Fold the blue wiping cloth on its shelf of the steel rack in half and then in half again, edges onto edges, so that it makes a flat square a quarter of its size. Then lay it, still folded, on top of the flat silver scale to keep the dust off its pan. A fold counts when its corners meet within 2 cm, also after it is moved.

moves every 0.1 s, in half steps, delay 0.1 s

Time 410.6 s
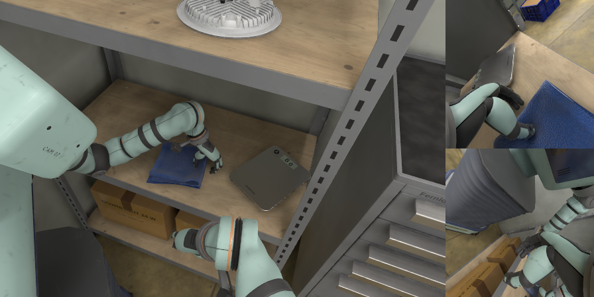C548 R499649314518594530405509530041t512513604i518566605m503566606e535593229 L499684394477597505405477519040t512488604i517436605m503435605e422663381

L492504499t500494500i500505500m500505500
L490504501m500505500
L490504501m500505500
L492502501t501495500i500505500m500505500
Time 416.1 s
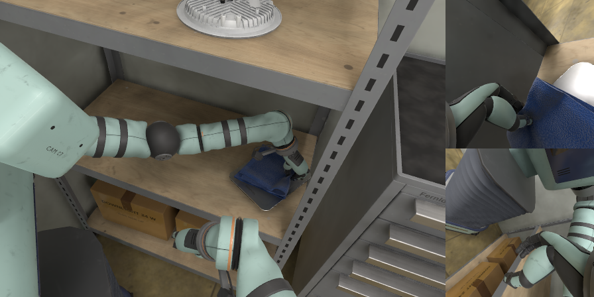C548 R499649315518594530405509530041t512513604i518566605m503566606e535593229 L565674381508596526420491559003t515474605i518458606m507459607e473630371

hold
hold
hold
hold
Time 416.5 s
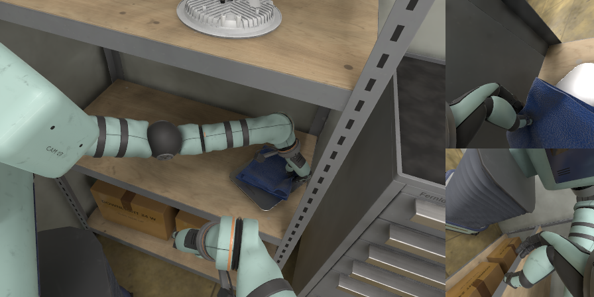C548 R499649315518594530405509530041t512513604i518566605m503566606e535593229 L566674381508596526420491559003t515474605i518458606m507459607e474628371

L494496497
L492496497
hold
hold
hold
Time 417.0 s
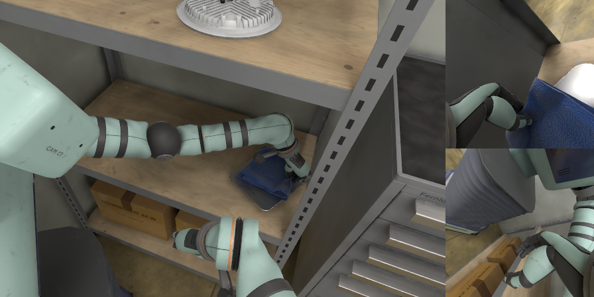C548 R499649315518594530405509530041t512513604i518566605m503566606e535593229 L566674381508596526420491559003t515474605i518458606m507459607e473629371

L494494499496500498500
L494494501490502497500
L491494505480504494500
L489494507473504491500
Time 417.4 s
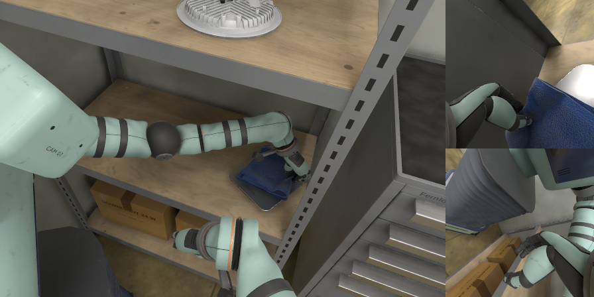C548 R499649315518594530405509530041t512513604i518566605m503566606e535593229 L565674381510597520420496560003t515474605i518458606m507459607e473629371

L487496507471504491500
L487494507469504491500
L489494507469504489500
L489494507471502489500
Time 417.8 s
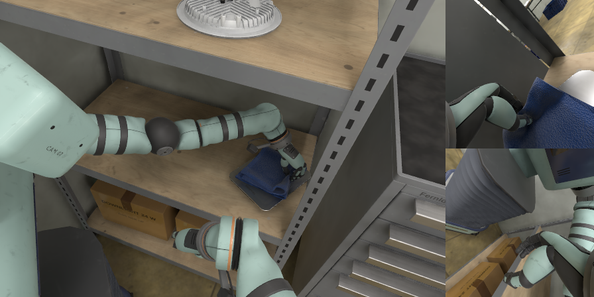C548 R499649315518594530405509530041t512513604i518566605m503566606e535593229 L564674382517599497423515561003t515473605i518457606m507459607e472629374

L490496503478502494500
L490496499486502497500
L490492497494500497500
hold
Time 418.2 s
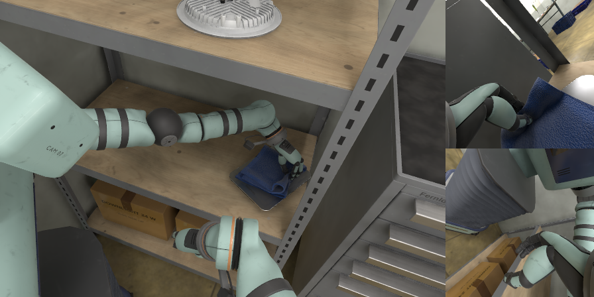C548 R499649315518594530405509530041t512513604i518566605m503566606e535593229 L564674383521596483424527559003t515473605i518457606m507458607e474623376

hold
L492496497
hold
hold
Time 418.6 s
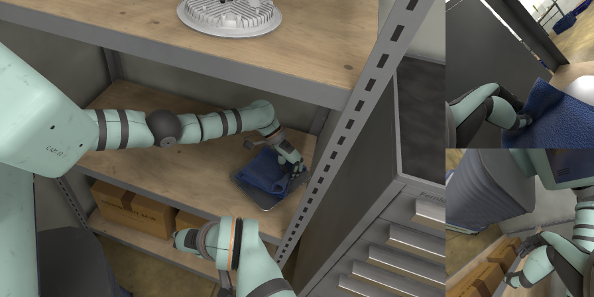C548 R499649315518594530405509530041t512513604i518566605m503566606e535593229 L564674383521596483424527559003t515473605i518457606m507458607e473624376

hold
hold
Lt500477491i498513494m497509494
Lt499492497i500498500m497496499
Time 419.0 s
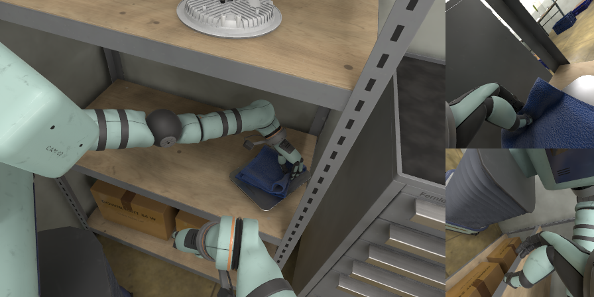C548 R499649315518594530405509530041t512513604i518566605m503566606e535593229 L564674383521596483424527559003t515473605i518457606m507458607e473624376

L492494495t498510500i500481501m499479499
L492494495502500498500t498517500i499479500m501478500
L492494495t498519499i499480498m501481498
L494494495502500498500t499512499i499488498m500488498
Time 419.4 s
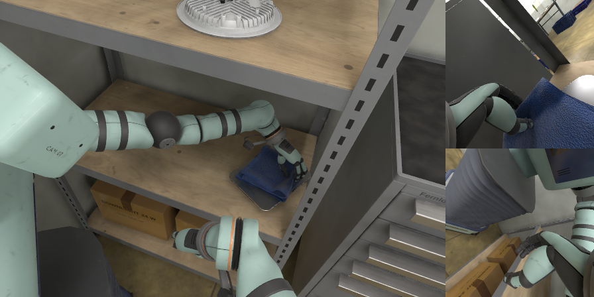C548 R499649315518594530405509530041t512513604i518566605m503566606e535593229 L564674383522596484424527559030t513483605i518440607m504440607e472625376

Lt500504499m500494499
L494494495502498498500i500498500
hold
L492494497502500500500
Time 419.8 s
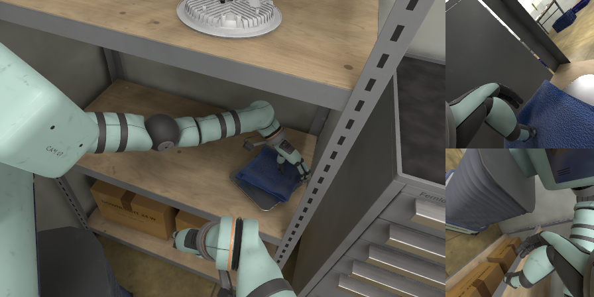C548 R499649315518594530405509530041t512513604i518566605m503566606e535593229 L564674383523596486424527559046t512490604i517431605m504432605e472627376

L494492497504500498500
L494492495504498498500
L494486495504496498500
L492476495508496497500
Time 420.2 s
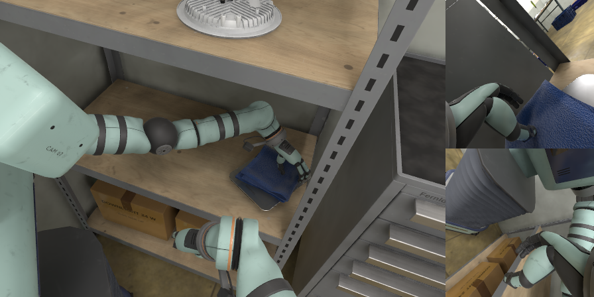C548 R499649315518594530405509530041t512513604i518566605m503566606e535593229 L564673382524596488424526559046t513490604i518431605m504432605e470630376

L490466495512494497500
L490458495512490497500
L488458495510484499500
L482462498508480501500
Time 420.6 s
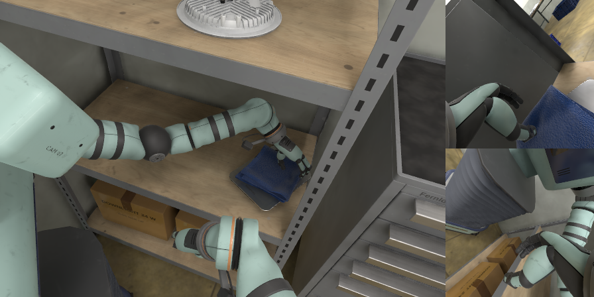C548 R499649315518594530405509530041t512513604i518566605m503566606e535593229 L563666382526597498420522556045t513490604i518431605m504432605e466637376

L476470502504474504500
L470476503499470506500
L468478503497468506500
L467478505497466508500
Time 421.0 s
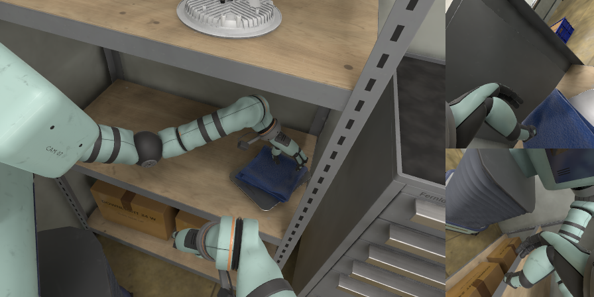C548 R499649315518594530405509530041t512513604i518566605m503566606e535593229 L557660383522597506410518539045t513490604i518432605m504432605e461643376

L467482505495466508500
L467488507495466506500
L467492509493466505500e489520485
L469496511494466503500
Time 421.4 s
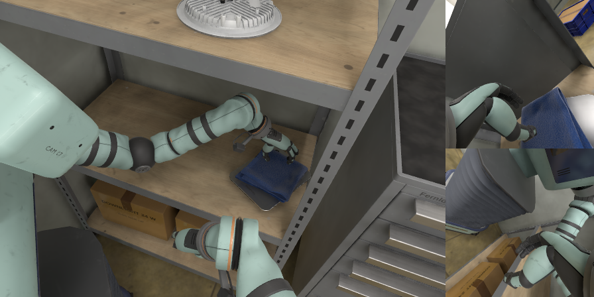C548 R499649315518594530405509530041t512513604i518566605m503566606e535593229 L550657384516598508402515513045t513490604i518432605m504432605e456648376

L469502511494464503500
L467502511494466503500
L467502513494466503500
L469502513494466503500
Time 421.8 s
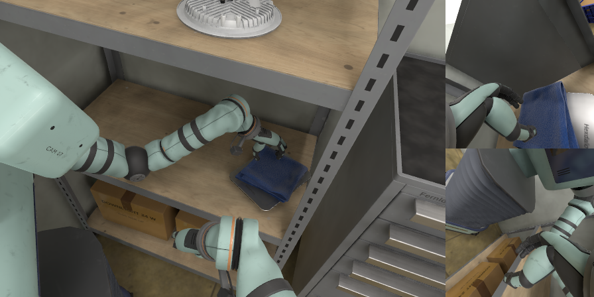C548 R499649315518594530405509530041t512513604i518566605m503566606e535593229 L543658387512599506402513486045t513490604i518432605m504432605e453653372

L469502511496466504500
L471500509496470502500e491510493
L479500508496478502500e491504505
L485498505498486502500e495498510
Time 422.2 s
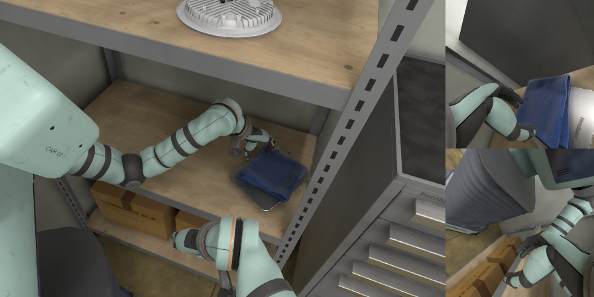C548 R499649315518594530405509530041t512513604i518566605m503566606e535593229 L537659390509599504408510462045t513490604i518432605m504432605e450657368

L492498501
L496498500500498500500
hold
hold
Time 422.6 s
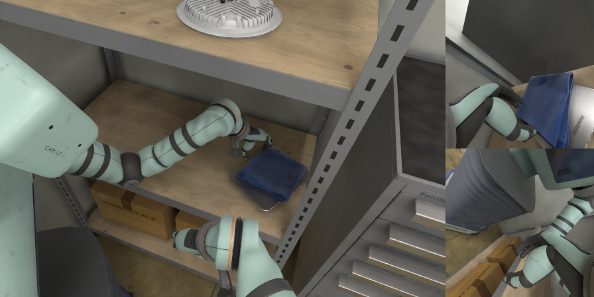C548 R499649315518594530405509530041t512513604i518566605m503566606e535593229 L536659390508600504410509458045t513490604i518432605m504432605e449657369

hold
hold
L500496498
L502496498
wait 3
L498498498500496500500
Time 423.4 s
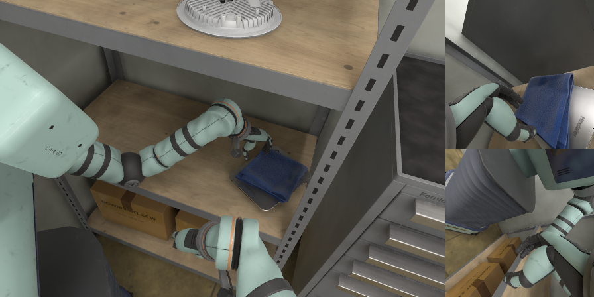C548 R499649315518594530405509530041t512513604i518566605m503566606e535593229 L536659390508600504410509458045t513490604i518432605m504432605e450657369

L499500494500490498500
L499506490502482498500e498502498
L499510486504474498500e498502502
L502512484502470496500e503502492
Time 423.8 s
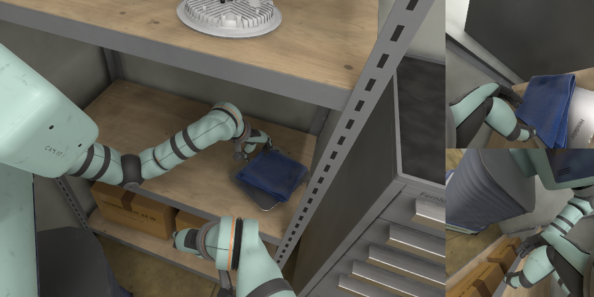C548 R499649315518594530405509530041t512513604i518566605m503566606e535593229 L536660389509599505413510451045t513490604i518432605m504432605e449657368

L502514482502468496500e505502486
L502518482504466496500e505500490
L502524480502466496500e505498492
L502528482502470498500e507498493
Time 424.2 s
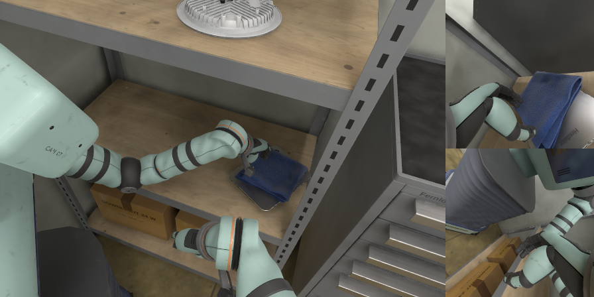C548 R499649315518594530405509530041t512513604i518566605m503566606e535593229 L537665385509599510428514432045t513490604i518432605m504432605e450658366

L502528482502472498500e509496495
L499520486502478498500e508496497
L499510492502488498500e506496499
L498504496500494498500e504496502
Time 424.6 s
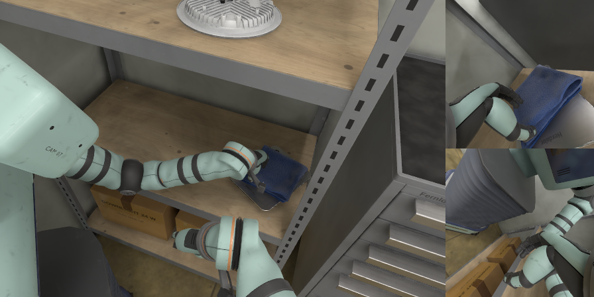C548 R499649315518594530405509530041t512513604i518566605m503566606e535593229 L538671382509599514444516419045t513490604i518432605m504432605e451658364

Le504496502
hold
hold
L498504502
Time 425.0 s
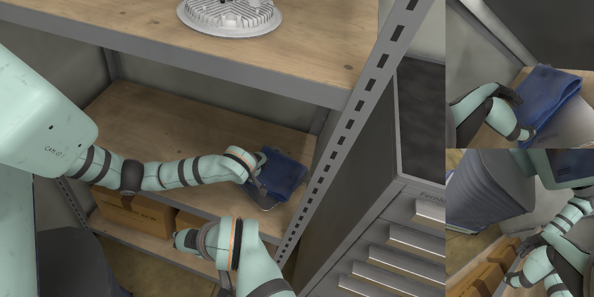C548 R499649315518594530405509530041t512513604i518566605m503566606e535593229 L538672381509599514447517417045t513490604i518432605m504432605e451658364

L498512504e498496516
L498516504500502502500
L498516502
L500512502
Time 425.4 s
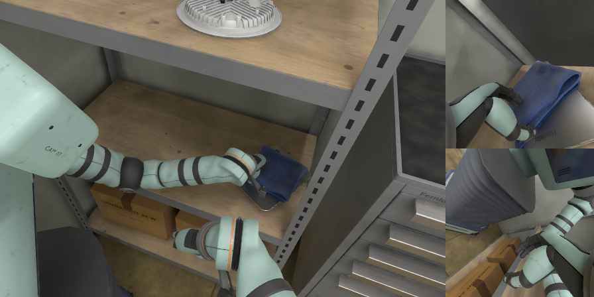C548 R499649315518594530405509530041t512513604i518566605m503566606e535593229 L538675382508599514446516418045t513490604i518432605m504432605e450658366

L498506500
hold
hold
hold
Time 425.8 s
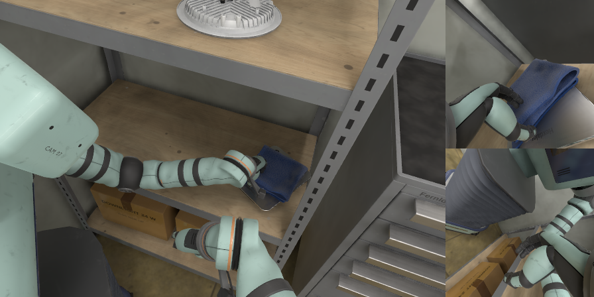C548 R499649315518594530405509530041t512513604i518566605m503566606e535593229 L538677382508599514446516418046t513490604i518431605m504431605e449658366

L500498502t500494500i500505500m500505500
L502496504
L502496504i500505500m500505500
L502496504t500496500i500505500m500505500
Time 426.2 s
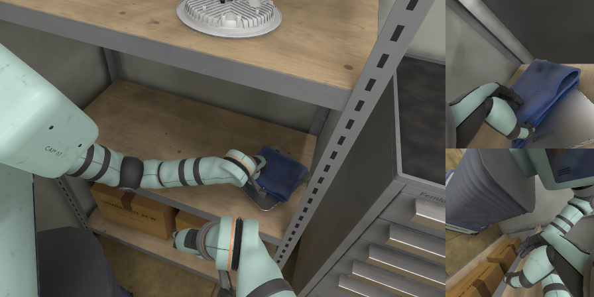C548 R499649315518594530405509530041t512513604i518566605m503566606e535593229 L538677383508599514446516418037t513485604i518435605m504435605e450658367

L502496504i500505500m500505500
L500496504t500497500i500505500m500505500
L500496504t500497500i500505500m500505500
L502496504t500497500i500505500m500505500
